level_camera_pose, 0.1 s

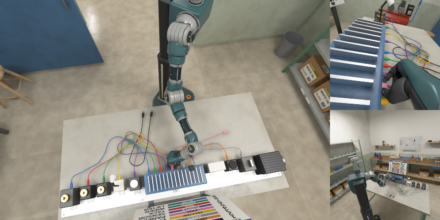R 53 1087 84, -4 91 -40, -99 0 10, 1, tips 9 36 123, 16 59 126, 7 45 62, -10 43 56, -22 42 51. Base. Camera 1142, 1 92 39, 100 -1 0
R513772271496591460401500510001t500500500i500500500m500500500r500500500l500500500 B500500500

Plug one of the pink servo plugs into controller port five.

R514772270496591459400500510000t511536481i508462478l501500500
